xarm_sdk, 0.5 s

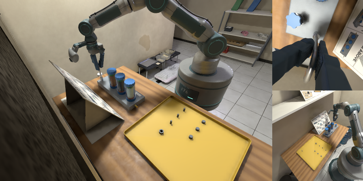R 578 -432 142, -1 1 -100, 100 9 -1, 9. Base. Camera 857 328 569, -47 -61 -64, -77 63 -4
arm.set_servo_cartesian([577.7, -431.8, 142.4, -179.5, -0.4, 95.1])
arm.set_gripper_position(83)
base.move(0.0, 0.0, 0.0)

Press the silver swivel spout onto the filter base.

arm.set_servo_cartesian([577.0, -431.6, 130.8, -179.6, -0.4, 95.1])
arm.set_gripper_position(0)
